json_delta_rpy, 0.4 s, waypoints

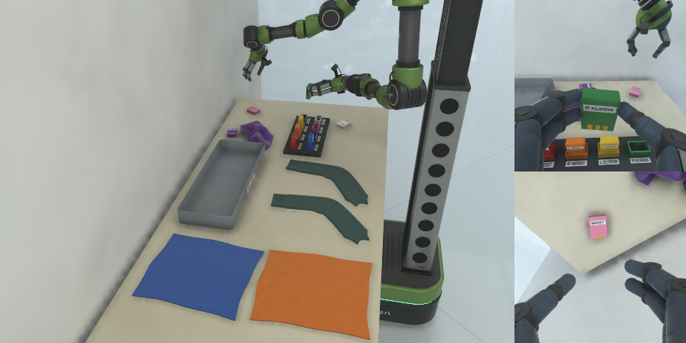R 704 -261 200, 27 -15 -95, 50 87 0, 56, tips 0 -37 146, 12 36 146, -12 36 146. L 403 -83 231, 96 -6 -27, -8 -99 -7, 37, tips 0 27 145, 12 -27 146, -12 -27 146. Base. Camera 151 1810 1080, 22 -80 -55, -97 -23 -4

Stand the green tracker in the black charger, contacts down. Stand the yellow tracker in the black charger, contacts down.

{"right": {"position": {"x": 0.3, "y": -0.6, "z": -0.3}, "rotation": {"roll": 0.1, "pitch": -0.1, "yaw": -0.2}, "index": {"index_x": 0.0, "index_y": 0.0, "index_z": 0.1}}, "left": {"position": {"x": 27.7, "y": -71.1, "z": 11.9}, "rotation": {"roll": -1.3, "pitch": 0.9, "yaw": 1.5}, "grip": 0.17, "thumb": {"thumb_x": 0.0, "thumb_y": -16.0, "thumb_z": -5.0}, "index": {"index_x": 0.0, "index_y": 13.5, "index_z": -4.0}, "middle": {"middle_x": 0.0, "middle_y": 13.5, "middle_z": -4.0}}, "base": {"forward": 0.3, "left": -0.1, "turn_left": 0.0}}
